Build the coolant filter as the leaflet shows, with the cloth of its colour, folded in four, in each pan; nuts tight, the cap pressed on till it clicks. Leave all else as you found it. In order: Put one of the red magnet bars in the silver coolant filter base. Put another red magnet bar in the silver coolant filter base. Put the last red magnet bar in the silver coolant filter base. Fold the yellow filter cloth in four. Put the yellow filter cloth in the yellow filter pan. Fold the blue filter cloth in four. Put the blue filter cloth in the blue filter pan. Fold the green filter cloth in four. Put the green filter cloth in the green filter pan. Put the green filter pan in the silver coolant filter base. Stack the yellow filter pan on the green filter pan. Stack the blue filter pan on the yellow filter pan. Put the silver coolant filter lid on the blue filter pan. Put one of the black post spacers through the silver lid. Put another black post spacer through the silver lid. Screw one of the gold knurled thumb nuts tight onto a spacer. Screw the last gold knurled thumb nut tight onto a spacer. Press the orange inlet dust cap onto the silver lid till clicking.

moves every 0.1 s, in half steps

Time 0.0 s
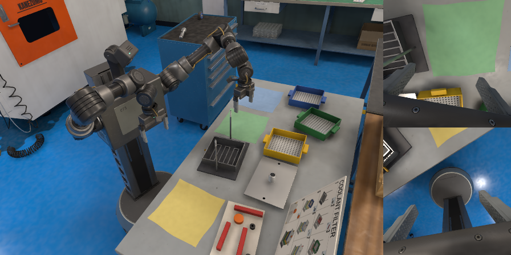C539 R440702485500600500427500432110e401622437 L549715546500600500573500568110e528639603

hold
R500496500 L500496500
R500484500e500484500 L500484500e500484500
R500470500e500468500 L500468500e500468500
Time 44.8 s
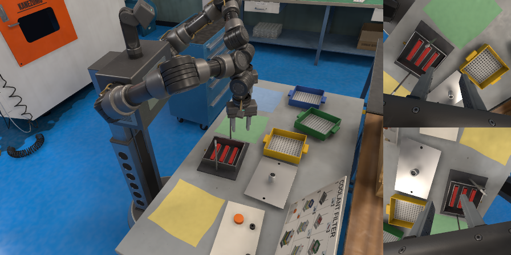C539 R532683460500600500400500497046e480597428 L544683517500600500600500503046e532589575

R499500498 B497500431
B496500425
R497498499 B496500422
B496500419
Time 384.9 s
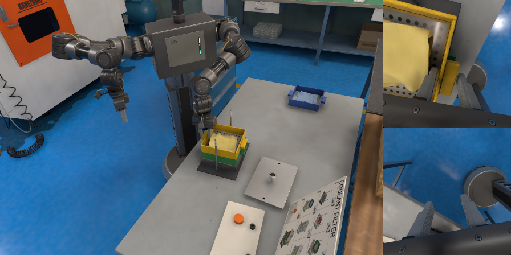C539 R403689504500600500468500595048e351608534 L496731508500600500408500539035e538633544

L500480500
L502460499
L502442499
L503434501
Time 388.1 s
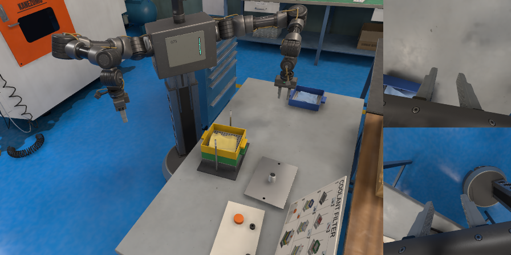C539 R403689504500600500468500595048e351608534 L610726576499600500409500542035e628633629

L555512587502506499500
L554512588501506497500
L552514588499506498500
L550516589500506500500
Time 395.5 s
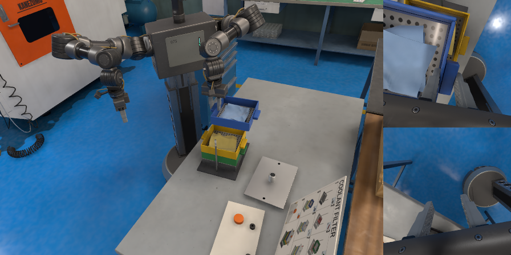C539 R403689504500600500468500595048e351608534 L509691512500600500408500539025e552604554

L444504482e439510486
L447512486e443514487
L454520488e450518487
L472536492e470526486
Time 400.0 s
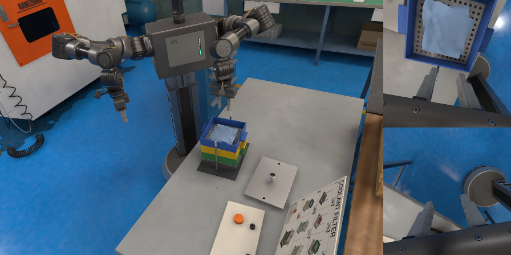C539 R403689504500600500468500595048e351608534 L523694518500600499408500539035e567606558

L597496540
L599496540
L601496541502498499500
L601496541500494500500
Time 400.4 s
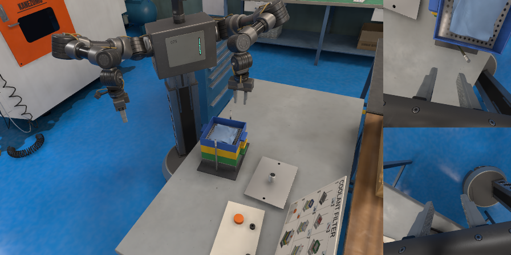C539 R403689504500600500468500595048e351608534 L544694526500600500408500539035e585605568

L601498539500490500500
L605498540500486500500
L605498538502482499500e563500566
L602498536502478499500
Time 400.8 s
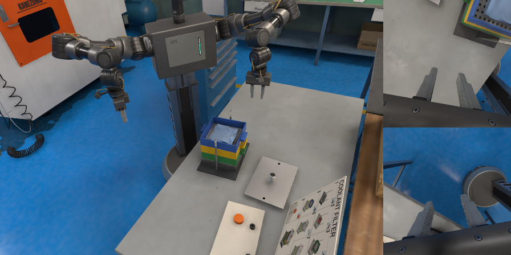C539 R403689504500600500468500595048e351608534 L566693534500600500405500530035e601606582

L596498536500474500500e546494565
L593498533500472500500e537488564
L579498529499476498500
L564500523501480497500
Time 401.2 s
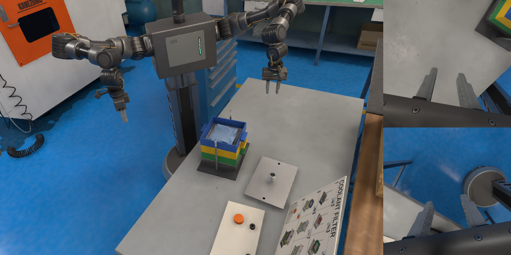C539 R403689505500600500468500595048e351608534 L583693541499600500401499514035e610605595

L545500515502484499500
L530500509500490500500
L516500505
L505500503499498498500
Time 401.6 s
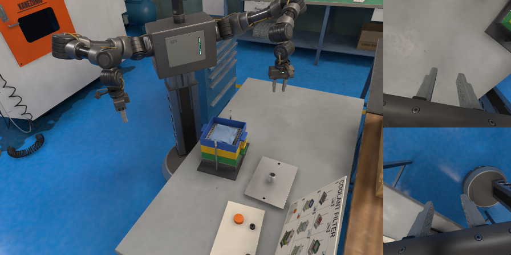C539 R403689504500600500468500595048e351608534 L592693544500600500400500504035e613607599

hold
hold
L500500500
hold
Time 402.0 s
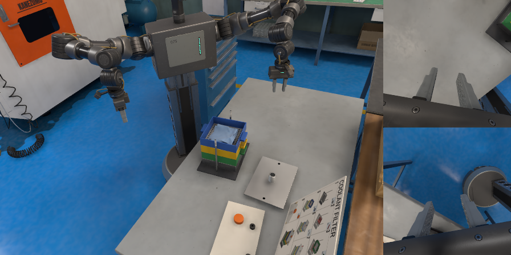C539 R403689504500600500468500595048e351608534 L592693544500600500400500503035e612607599

B500500497
B500500490
B500500478
L497498499 B500500466
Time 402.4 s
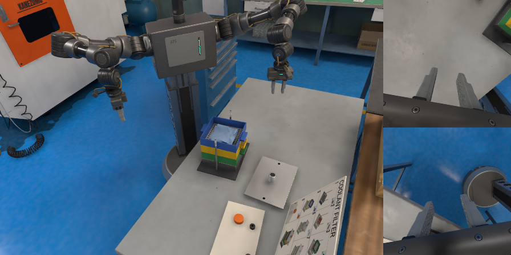C539 R399689506500600500471500596048e348608537 L590693541500600500400500506035e611607595

L495498497 B500500455
R494502502 B500500446
B500500438
B500500431
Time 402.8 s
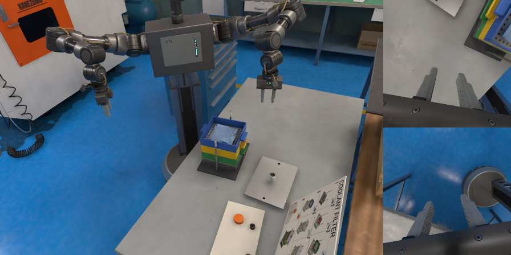C539 R377690521500600500488500599048e334608556 L570693520500600500403500524035e604607574

L498500501 B500500425
B500500421
R498500501 L497498499 B500500419
B500500418
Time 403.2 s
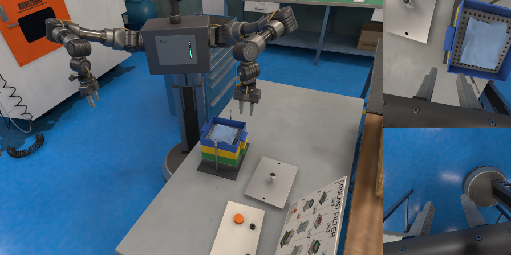C539 R353690544500600500511500599048e320608588 L541693499500600500411500545035e586606544

B500500420
R501498502 B500500424
B500500429
B500500434
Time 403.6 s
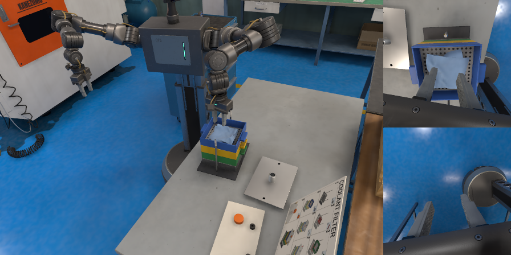C539 R336689571500600500533500594048e313608622 L510693486500600500423500564035e563606520

B500500442
L503500501 B500500453
R502500499 B500500463
R503498497 B500500473
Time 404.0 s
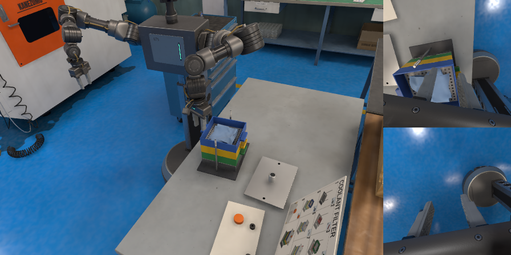C539 R329690589500600500545500589048e313608645 L490693482500600500432500573035e545606507

L504500499 B500500485
R503500497 L506500498 B502500495
R501500497 B507500500
L502502499 B515500501
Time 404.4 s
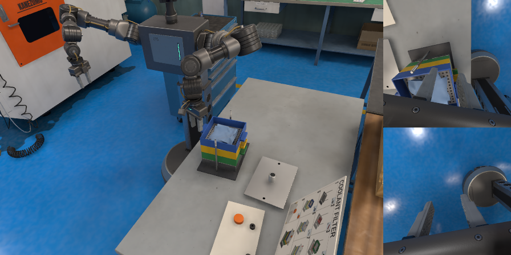C539 R328689590500600500546500589048e313608648 L488692481500600499433500575035e542607504

B524500501
B533500501
L494502496502500499500 B541500501
L497502497 B549500500
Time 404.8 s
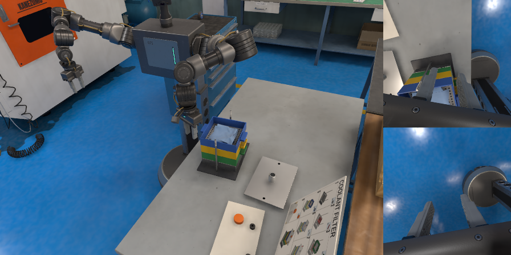C539 R322689579500600500546500589048e307608636 L482693470500600500433500574035e536607493

B555500500
B560500500
B564500501
B568500501
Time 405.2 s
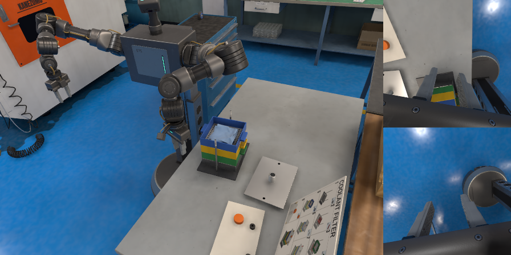C539 R309689553500600500546500589048e296608614 L469693445500600500433500574035e524607471

B572500501
B573500500
B572500500
B571500501
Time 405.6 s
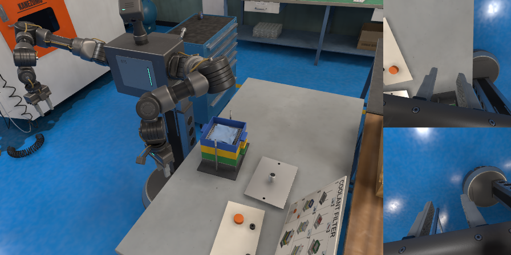C539 R296690529500600500546500589048e281608587 L456693421500600500433500574035e510607444

B570500501
B566500501
B563500500
B557500500
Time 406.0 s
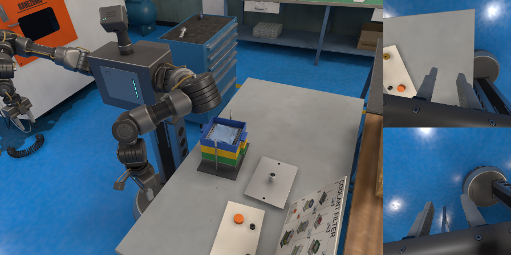C539 R283689504500600500546500589048e268608561 L444693396500600500433500574035e498607419

B550500500
B544500501
B537500501
B528500500
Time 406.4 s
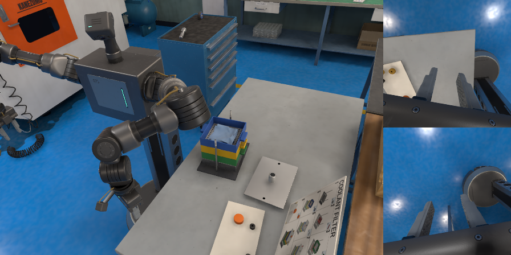C539 R274690485500600500546500589048e259608544 L434693377500600500433500574035e489607402

B519500500
B510500500
B503500501
B500500505
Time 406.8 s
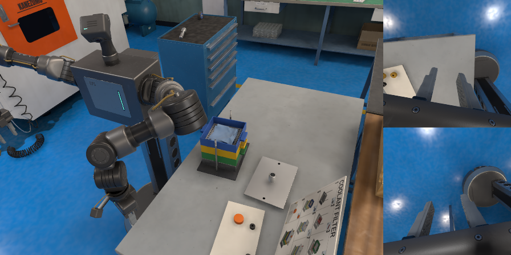C539 R272690482500600500546500589048e257608539 L433693374500600500433500574035e486607398

B499500510
B500500517
B500500522
R501500496 L501502497 B500500528
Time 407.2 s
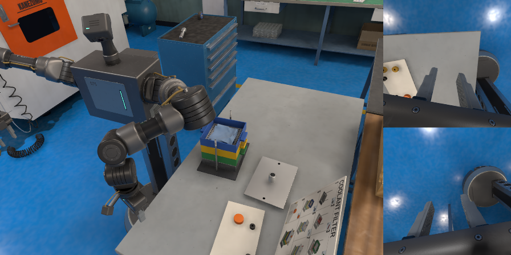C539 R274689476500600500542500591048e256608533 L439693375500600500430500571035e492607401

B500500533
B500500539
L503498501 B500500543
R502500499 L502500499 B500500548
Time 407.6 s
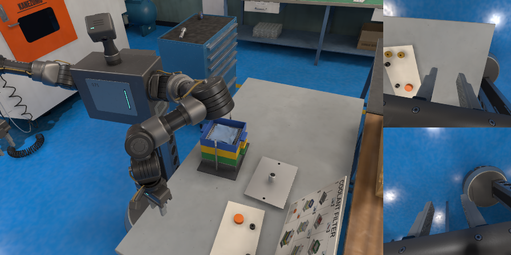C539 R281689461500600500532500595048e257608516 L456693380500600500422500563035e505607411

B500500553
L502500499 B500500558
L503500501 B500500562
B500500565
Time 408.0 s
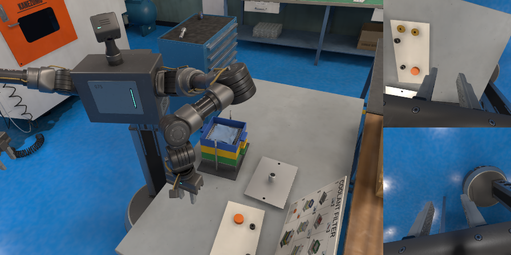C539 R296689438500600500513500599048e261608491 L483693391500600500412500547035e523607428

R502500499 B500500570
B500500573
B500500576
B500500579
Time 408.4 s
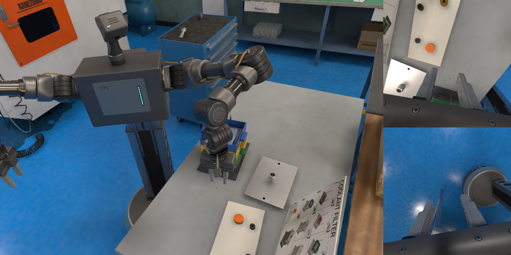C539 R318690415500600500491500600048e272608459 L511693410500600500404500527035e542607455

B500500581
R501498502 B500500584
L501498502 B500500586
B500500586
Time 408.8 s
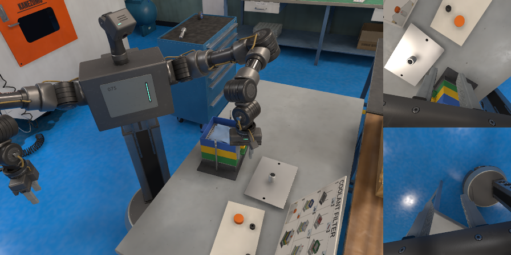C539 R348689396500600500467500595048e292608428 L536693438500600500400500502035e555607488

L501500502 B500500588
B500500589
B500500589
B500500589
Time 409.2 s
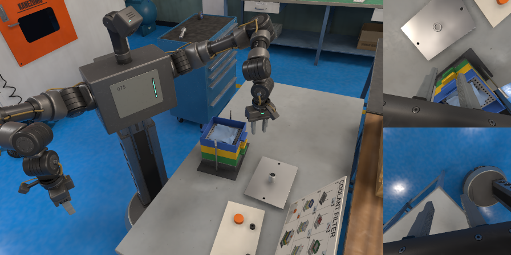C539 R379689385500600500447500585048e322608401 L553693469500600500402500480035e560607527

B500500588
B500500589
B500500587
B500500586
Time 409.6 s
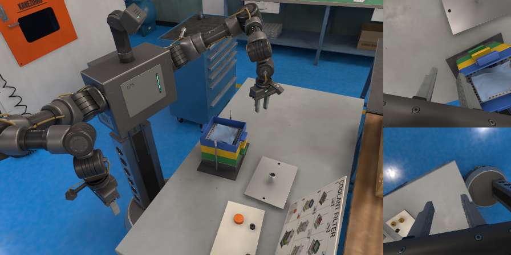C539 R421689382500600500425500566048e357608382 L564693512500600500412500453035e555607565

B500500584
B500500583
B500500579
B500500576
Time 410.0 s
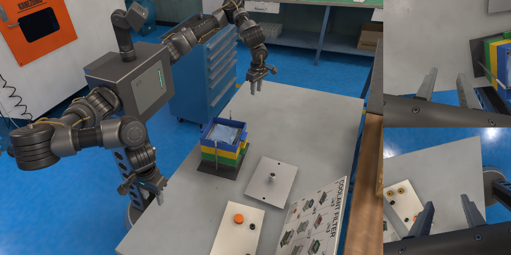C539 R455689389500600500411500546048e393608374 L563693549500600500426500433035e541607599

B500500572
B500500570
B500500566
B500500563
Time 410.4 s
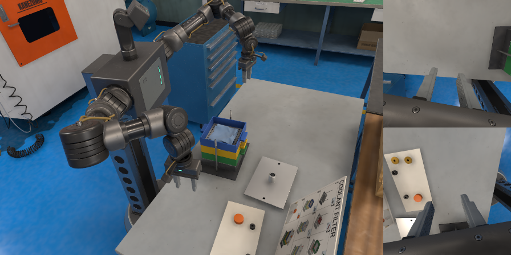C539 R479689399500600500405500530048e425608373 L556693575500600500439500421035e524607624

B500500557
L499498498 B500500553
R497500499 B500500548
B500500544
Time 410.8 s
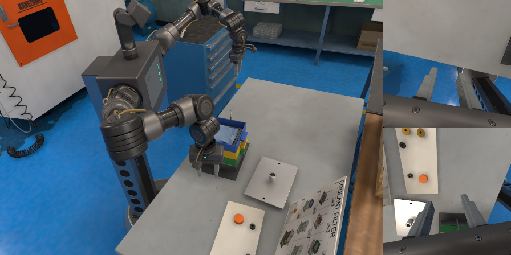C539 R500689412500600500401500513048e449608377 L546693600500600500453500411035e507607641

B500500538
B500500533
R499500498 L501500497 B500500528
B500500522
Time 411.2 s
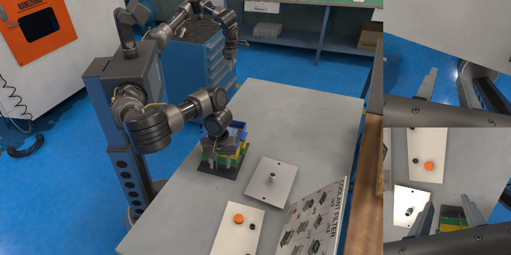C539 R510689421500600500400500503048e463608382 L538693612500600500462500408035e495607650

B500500516
R497500497 B500500510
R497500499 L499500498 B500500505
hold
